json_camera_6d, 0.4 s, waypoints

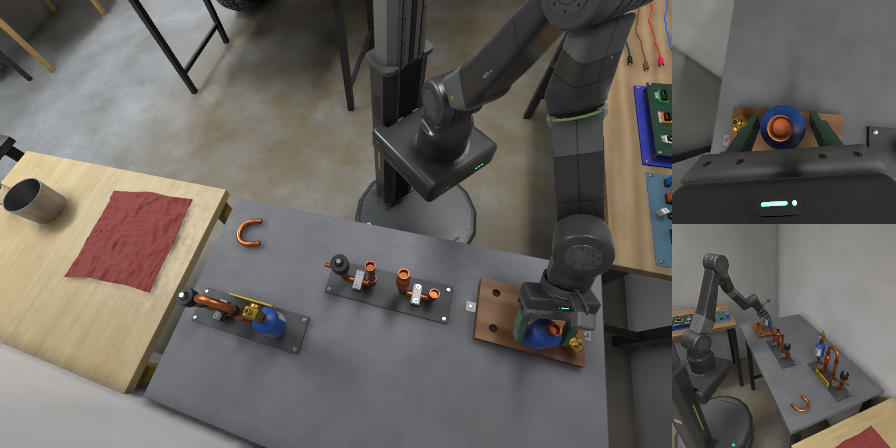R 405 221 623, 6 84 54, -98 -4 18, 72. Base. Camera 1592, -14 -44 -89
{"arm": {"position": [0.405, 0.221, 0.623], "rotation": [-0.177, 0.544, -0.820, -0.982, -0.044, 0.183], "gripper": 0.072}, "base": [0.000, 0.000, 0.000]}

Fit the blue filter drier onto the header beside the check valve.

{"arm": {"position": [0.405, 0.221, 0.623], "rotation": [-0.177, 0.543, -0.821, -0.982, -0.045, 0.182], "gripper": 0.041}, "base": [0.000, 0.000, 0.000]}
